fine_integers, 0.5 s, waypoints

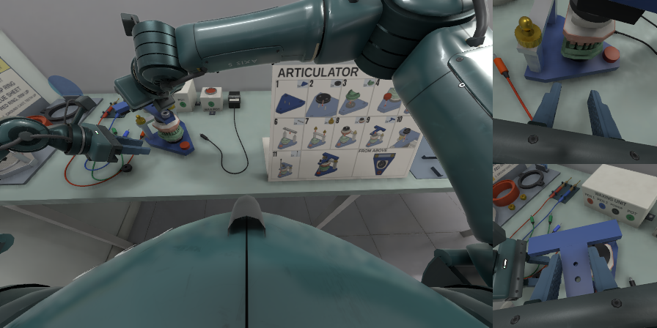R 467 238 186, 52 59 -62, 75 -66 1, 35. L 439 308 55, 52 -49 -70, -68 -74 1, 36. Base. Head 0 52. Camera 105 1 403, 61 0 -79, 0 -100 0
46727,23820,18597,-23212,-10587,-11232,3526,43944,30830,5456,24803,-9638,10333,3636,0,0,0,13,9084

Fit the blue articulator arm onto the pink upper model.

46778,24599,17914,-23160,-10717,-11206,2432,43916,30797,5452,24792,-9671,10320,3636,4,18,0,12,9078
